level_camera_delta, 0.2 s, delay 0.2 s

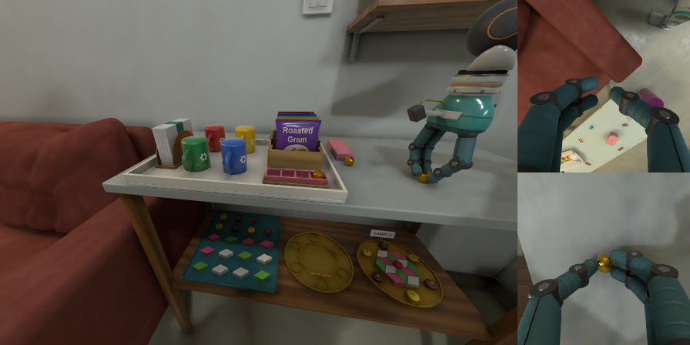R 355 167 318, 0 100 0, 5 0 100, 13, tips 0 -15 146, 12 15 147, -12 15 147. L -480 -13 88, -1 100 1, 53 1 -85, 13, tips 0 16 146, 12 -14 147, -12 -14 147. Base. Head -18 28. Camera 193, 0 47 88, 100 0 0

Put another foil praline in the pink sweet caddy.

R482465499500501500487t500506497i500497499m500494498 L500500500500500500501t500500500i500500500m500500500 B500500500
